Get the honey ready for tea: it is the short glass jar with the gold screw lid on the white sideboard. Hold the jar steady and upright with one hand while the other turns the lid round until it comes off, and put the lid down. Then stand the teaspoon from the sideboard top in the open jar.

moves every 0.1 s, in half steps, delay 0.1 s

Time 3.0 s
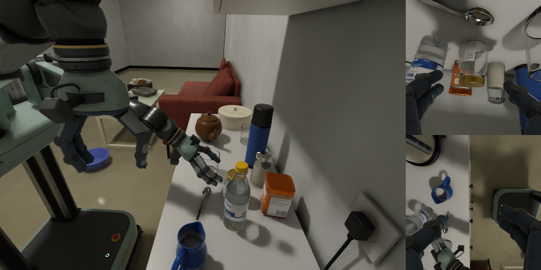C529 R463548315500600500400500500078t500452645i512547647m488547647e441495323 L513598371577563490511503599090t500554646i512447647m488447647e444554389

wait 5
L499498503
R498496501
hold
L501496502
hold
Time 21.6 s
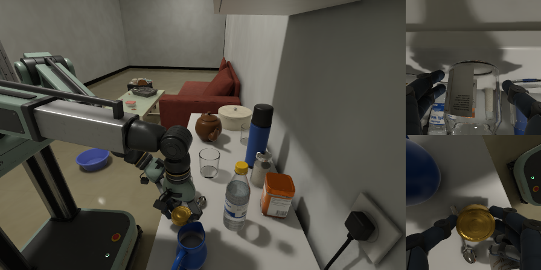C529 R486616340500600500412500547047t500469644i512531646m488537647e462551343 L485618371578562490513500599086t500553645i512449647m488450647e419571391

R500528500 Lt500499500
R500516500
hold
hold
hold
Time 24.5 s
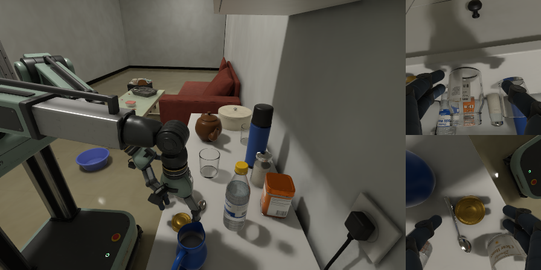C529 R484606342499600505419497559086t500445646i512547646m488549647e459542343 L470613381563577492525490596084t500551645i512450647m488450647e412559402

R484408524512594511500t500508500i500486485m500487487 L505500632501496528500
R496434512507604512500t500509498i500489489m500488487 L514498633498490523500
R507458500505608511500t500509494i500490493m500489491 L516494634496488519500
R515476493501608513500t500509491i500490498m500490496 L516494634495486518500
R520490490499608513500t500511487i500494499m500491498 L516494634496486517500
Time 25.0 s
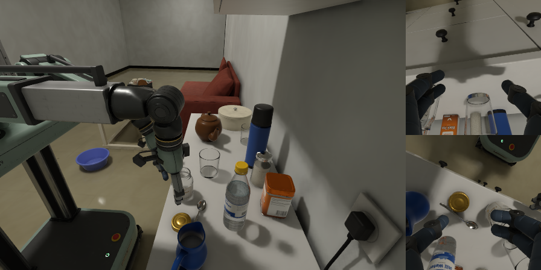C529 R482591346498599512473488596054t500458642i512528631m488529632e459531342 L471613408549587493523495597084t500551645i512450647m488450647e419554422

R524502489498608511500t500511489i500494499m500494499 L515494632496486517500
R530512491495610510500t500510493i500496500m500495500 L514494631498488515500
R531518492495610510500t500507497i500497500m500497500 L509494620498490515500
R533524496494610509500t500506499 L503496602500492514500
R535530499494610509500t500505500 L499498574
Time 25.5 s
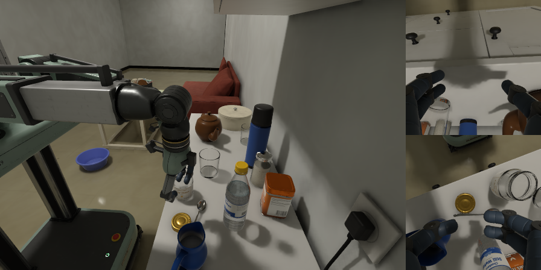C529 R487592344499599511541490591032t500472630i512521631m488521631e463532341 L474613432540592495515499599084t500551645i512450647m488450647e425552438

R536536505493610507500t500507498i500497498m500497498
R538540511493610507500t500514494i500490495m500490495 L499498517
R538546516490610506500t500502499i500498499m500498499 L500498504501500502500
R537552521490606506500t500505499i500495499m500496499
R537560524490600504500t500495504i500505503m500506503
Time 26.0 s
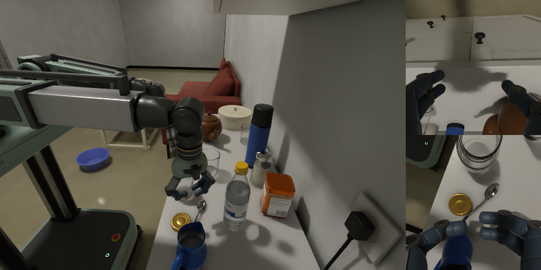C529 R495600345500600505596498529015t500483626i512515628m488515628e471540346 L474612441536593495513500599084t500551645i512450647m488450647e428551445

R531562523491586501500m500505502
R525564520493566500500t500496502i500505502
R516552514496544500500
hold
R502514503
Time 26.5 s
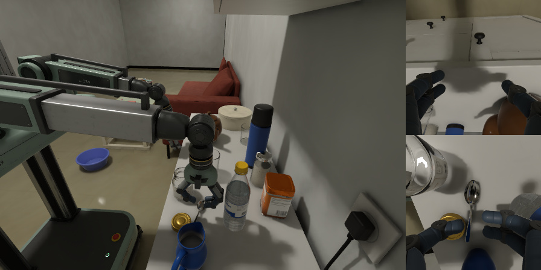C529 R501613349500600500598500479024t500479629i512519631m488520630e476550351 L474613441535593496513500599084t500551645i512450647m488450647e428551444

hold
hold
R500498500
R500498500t500501500
R494504499499506498500t500504499i500498499m500499500
R489512498499512498500t500503500i500497500m500497500
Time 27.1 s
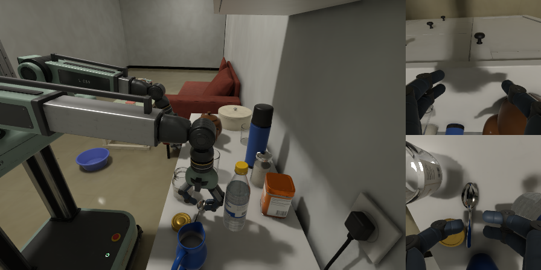C529 R501614349500600500597500477024t500479629i512520631m488520630e476550351 L474613441535593496513500599084t500551645i512450647m488450647e428551444

R485520495501518497500t500502500i500499500m500499500
R484524494502520499500t500502499i500498499m500498499
R489522490502520499500t500499500i500500501m500500501
R494522490500518500500t500500499i500499500m500499500
R499524491500516500500t500501499i500498499m500498499
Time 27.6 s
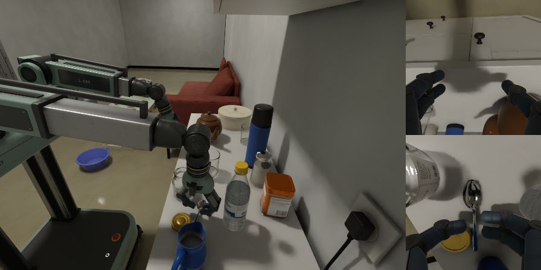C529 R498618348501600501594499465019t500482629i512518630m488518630e473554350 L474613441535593496513500599084t500551645i512450647m488450647e428551444

R500528493498512501500t500499501i500499500m500499500
R501528494t500500501
R501524497
hold
R500508500
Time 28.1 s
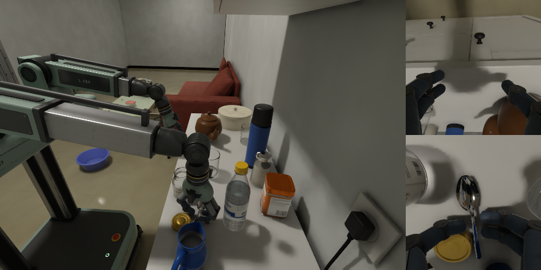C529 R498624347500600500591499459018t500482629i512517630m488517630e473559349 L474613441535593496513500599084t500551645i512450647m488450647e428551444

hold
Rt500505500i500495500m500495500
hold
Ri500495500m500495500
Rt500503500i500495500m500495500
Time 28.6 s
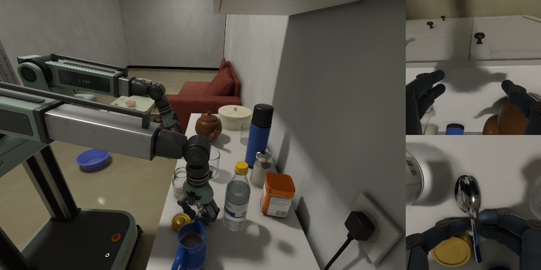C529 R498624347500600500591499459012t500485629i512514631m488514631e473559349 L474613441535593496513500599084t500551645i512450647m488450647e428551444

Rt500503500i500495500m500495500
Rt500503500i500495500m500495500
Rt500504500i500495500m500495500
Rt500500499i500500499m500499499
Rt500502498i500499498m500499498
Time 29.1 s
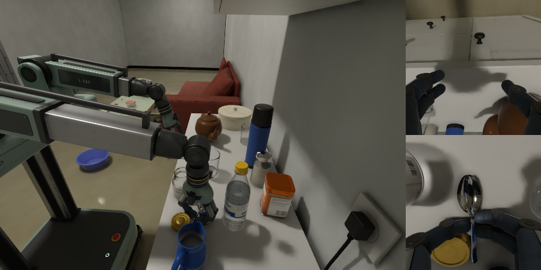C529 R498624347500600500591499459002t500489630i512507631m488508631e473559349 L474613441535593496513500599084t500551645i512450647m488450647e428551444

Rm500499498
Rt500503498i500497499m500497499
hold
hold
hold
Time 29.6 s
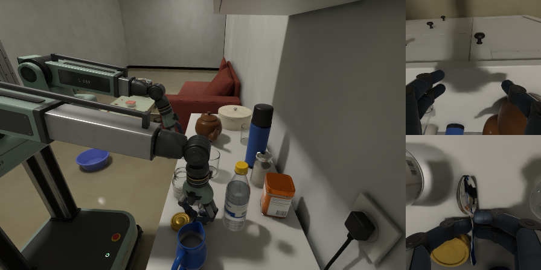C529 R498624347500600500591499459000t500490628i512506630m488507630e473559349 L474613441535593496513500599084t500551645i512450647m488450647e428551444

Rt500502500i500499500
R497498499i500499500m500499500
hold
Rt500501500i500498500m500498500
Rt500501500
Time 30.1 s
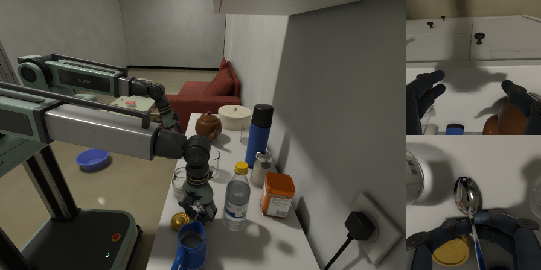C529 R498624347500600500591499459000t500492628i512505630m488505630e473559349 L474613441535593496513500599084t500551645i512450647m488450647e428551444

hold
R500498500t500501500
Rt500502500m500499500
Rt500501500m500500499
Rt500496500i500505500m500505500
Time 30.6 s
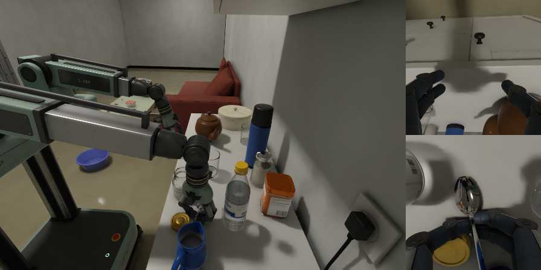C529 R498624347500600500591499459000t500493628i512504630m488504630e473559349 L474613441535593496513500599084t500551645i512450647m488450647e428551444

Rt500491502i500510501m500510501
Rt500490501i500512501m500511501
hold
hold
hold
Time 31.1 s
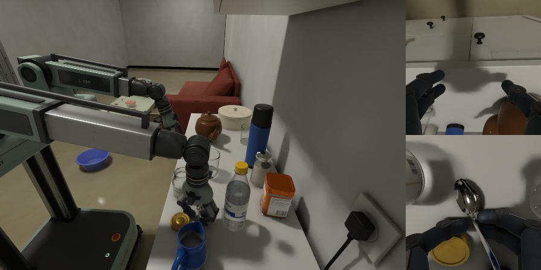C529 R498624347500600500591499459013t500484629i512514631m488514631e473559349 L474613441535593496513500599084t500551645i512450647m488450647e428551444

hold
R500496500500498500500
R499492498500494500500
R499490498500492500500
hold
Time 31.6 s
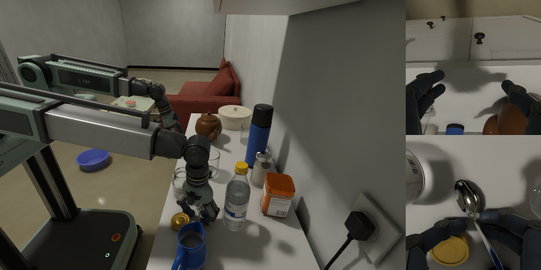C529 R498624347500600500592499461017t500483629i512516631m488516631e473558349 L474613441535593496513500599084t500551645i512450647m488450647e428551444

R500496500500496500500
R500498500
hold
hold
R500492500511498495500
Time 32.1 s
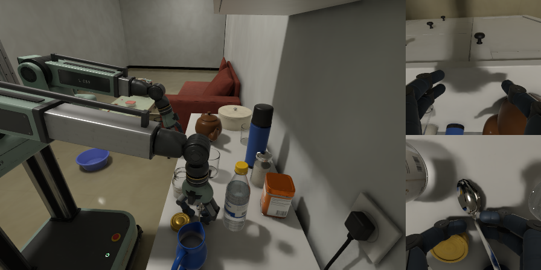C529 R498623347500600500593499463017t500483629i512516631m488516631e473558349 L474613441535593496513500599084t500551645i512450647m488450647e428551444

R499486498522496493500
R498484497528486492500
R500486496526474493500t500499500i500501500m500501500
R500490496518462495500
R501494494510456496500t500497500i500503500m500503500
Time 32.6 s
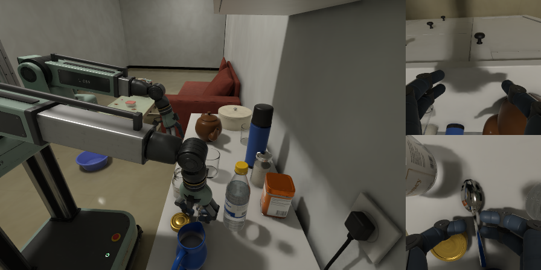C529 R498621347504599514596500472017t500482629i512517631m488516631e471557343 L474613441535593496513500599084t500551645i512450647m488450647e428551444

R501496494503452498500
R502498492502452499500
R503498493500454500500
R505498492500458500500
R504498495500470500500
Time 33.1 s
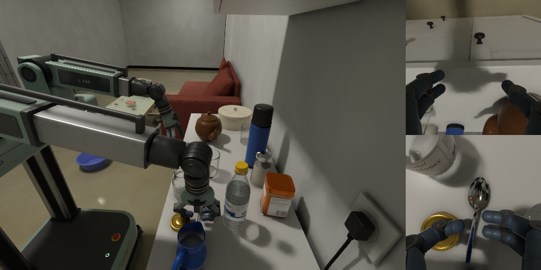C529 R498621345499598517600499507022t500480629i512519631m488519631e474557339 L474613441535593496513500599084t500551645i512450647m488450647e428551444

hold
hold
hold
hold
R498494485493502500500
R494490468485504498500
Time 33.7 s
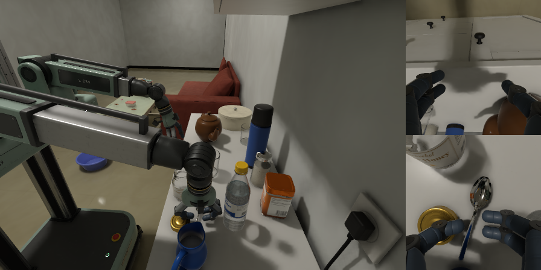C529 R499621345498598517599500514022t500480629i512519631m488519631e475557338 L474613441535593496513500599084t500551645i512450647m488450647e428551444

R490488450477506498500
R486490445473506498500
R487494446475506497500
R490496454477504498500
R492498469
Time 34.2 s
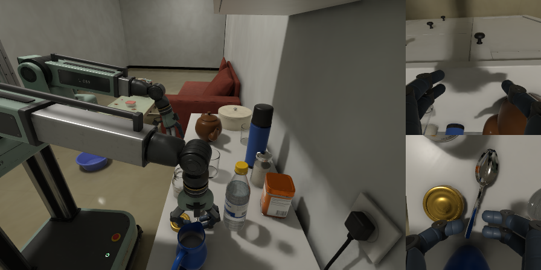C529 R497619335500600502599500511023t500480629i512519631m488519631e472555338 L474613441535593496513500599084t500551645i512450647m488450647e428551444

hold
R497500495497500499500
hold
R500498500
hold
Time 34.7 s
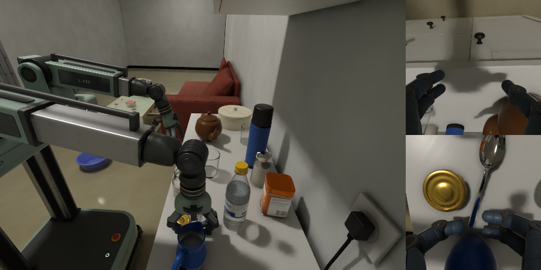C529 R496619332500600497600500510023t500480629i512519631m488519631e471555338 L474613441535593496513500599084t500551645i512450647m488450647e428551444

R501504502
R502516499500502500500
R502526499
R501528497
R501522497
hold
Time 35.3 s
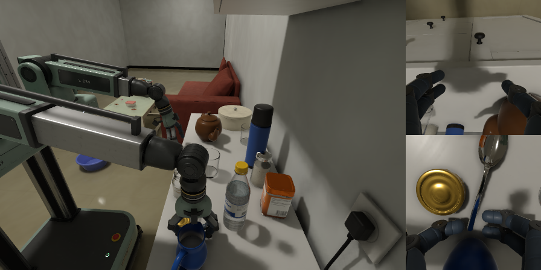C529 R496623332500600497600500509023t500480629i512519631m488519631e472559338 L474613441535593496513500599084t500551645i512450647m488450647e428551444

R500504500
hold
hold
Rt500506500i500495500m500495500
hold
Ri500495500m500495500
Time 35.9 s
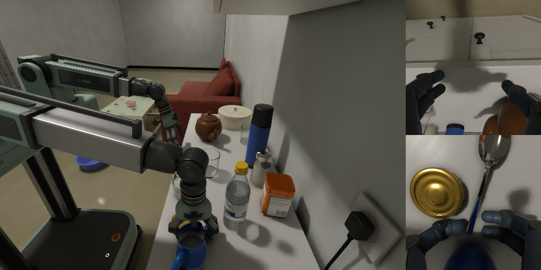C529 R496624331500600498600500509016t500484629i512516631m488516631e472559337 L474613441535593496513500599084t500551645i512450647m488450647e428551444

Rt500503500i500495500m500495500
Rt500502500i500495500m500495500
Rt500498500i500495500m500495500
Rt500497500i500500499m500495500
R500500500i500501500m500495500
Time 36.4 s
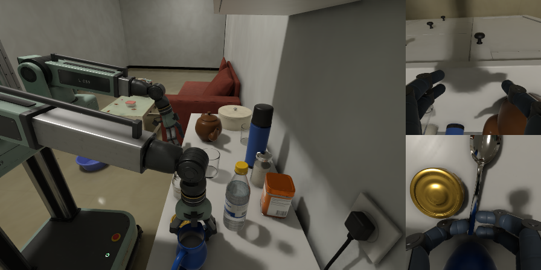C529 R496624331500600497600500509008t500485629i512510631m488510631e472559337 L474613441535593496513500599084t500551645i512450647m488450647e428551444

Rm500495500
R500500500t500503499i500498500m500500499
Rt500505498i500496499m500499498
hold
R498500501i500497499
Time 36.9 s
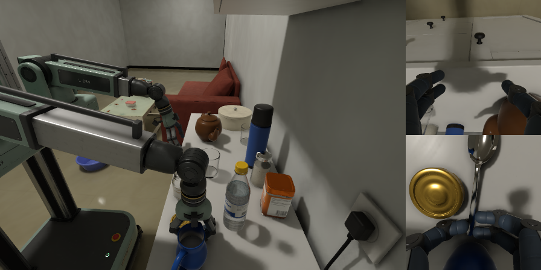C529 R496625331500600497600500509005t500486629i512509630m488506630e472559337 L474613441535593496513500599084t500551645i512450647m488450647e428551444

Rt500503499
R498502501i500498500
Rm500498500
R500500500t500503499
hold
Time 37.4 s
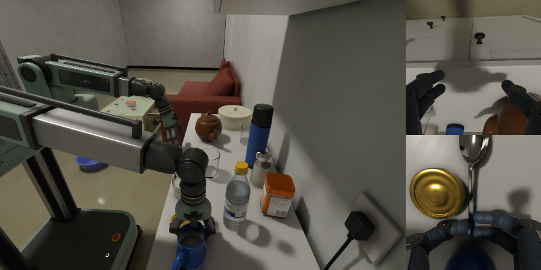C529 R496625332500600497600500509004t500487629i512508630m488507629e472559338 L474612441535593496513500599084t500551645i512450647m488450647e428551444

hold
hold
R500490500499502498500
R503478501
R504460502496504498500
R505446504495504496500
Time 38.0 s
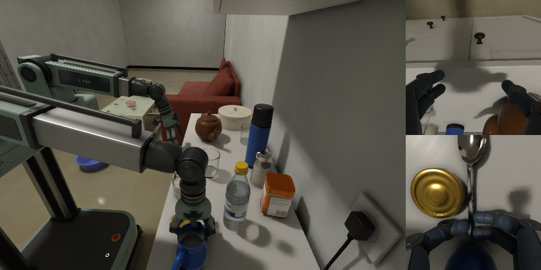C529 R496624331501600497600500508004t500487630i512508630m488506630e472558338 L474613441535593496513500599084t500551645i512450647m488450647e428551444

R503430505493508493500t500504498i500498500
R503416505489510490500
R503402508484514486500
R502390511479516482500
R502378515475518480500
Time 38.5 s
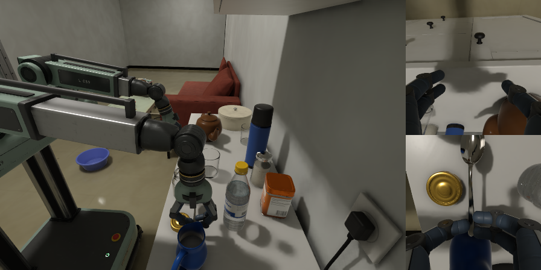C529 R497610332505599491600495503003t500487630i512507631m488507630e469547342 L474613441535593496513500599084t500551645i512450647m488450647e428551444

R502374522470518479500
R506376532463514483500
R509386544459508488500
R512406552456500497500
R512428556456496505500
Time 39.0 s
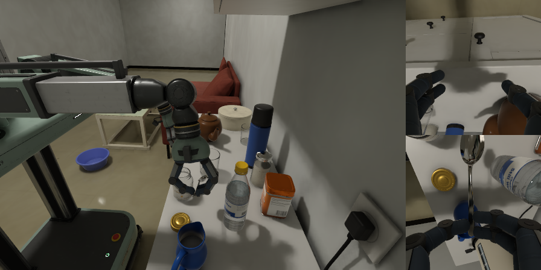C529 R499583338516593466598481496003t500487630i512507631m488507630e464527361 L474613441535593496513500599084t500551645i512450647m488450647e428551444

R510450560455492512500
R507464560457490515500
R501474558458488520500
R498480556459488521500
R489482554458490520500
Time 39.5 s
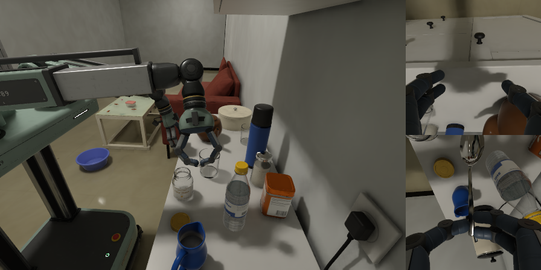C529 R500574349511580440599491506003t500487630i512507631m488507630e469527383 L474613441535593496513500599084t500551645i512450647m488450647e428551444

R482484550456492516500
R471482544454494510500
R464482540454496506500
R456480535455498500500
R453482530459498495500
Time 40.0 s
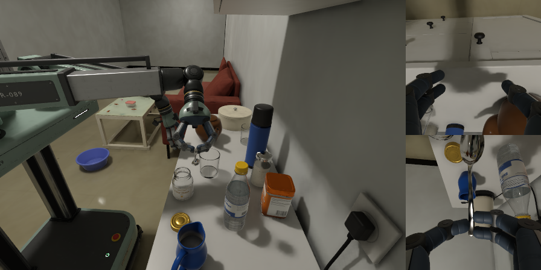C529 R496570358508558419599503512003t500487630i512507631m488507630e466536401 L474613441535593496513500599084t500551645i512450647m488450647e428551444

R455486522464498492500
R457492515469498492500
R466500510476500492500
R474508507481500493500
R483508503
